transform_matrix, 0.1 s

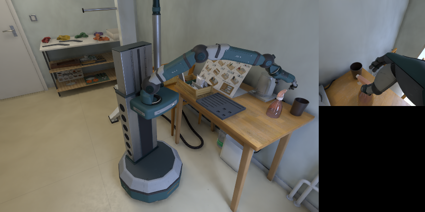R 638 559 983, -4 57 -82, 100 7 0, 54, tips 15 13 124, 23 81 126, 6 81 125. Base. Camera 800 -632 1475, -60 57 -56, 70 72 -2
matrix: -0.060 0.997 -0.041 0.638 0.815 0.072 0.574 0.559 0.576 0.001 -0.818 0.983; gripper: 0.054; thumb: 0.015 0.013 0.124; index: 0.023 0.081 0.126; middle: 0.006 0.081 0.125
base: 0.000 0.000 0.000

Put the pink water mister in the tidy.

matrix: -0.059 0.997 -0.040 0.642 0.817 0.071 0.573 0.566 0.574 0.001 -0.819 0.951; thumb: 0.015 0.013 0.125; middle: 0.006 0.081 0.126
